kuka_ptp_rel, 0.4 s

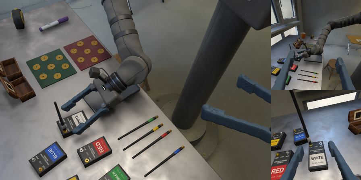R joints 73 4 -111 78 36 -84 -49, 684 54 50, 86 0 -50, -1 -100 0, 76. L joints 7 49 25 111 -94 109 -91, 423 314 331, 23 -93 -29, -97 -20 -12, 124. Camera 752 440 722, -36 -47 -81, -85 51 8

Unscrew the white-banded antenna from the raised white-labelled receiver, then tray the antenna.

R: PTP_REL {A1 -0.95, A2 -2.22, A3 -2.25, A4 -6.57, A5 -1.96, A6 5.51, A7 -0.54}
